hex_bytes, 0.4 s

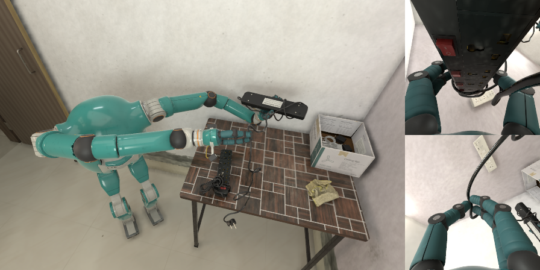R 149 503 534, 98 -15 -9, 18 84 52, 0, tips 0 -11 146, 12 3 146, -12 6 148. L 351 627 880, 15 -82 -55, -49 42 -77, 62, tips 0 38 145, 12 -40 146, -12 -40 147. Camera 972, 0 68 73, 100 0 0

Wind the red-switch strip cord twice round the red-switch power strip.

79173D7F583D7E66ECFFF8008008008008008008008008007A4A9971755F7A2975A12800800800800800800800800800
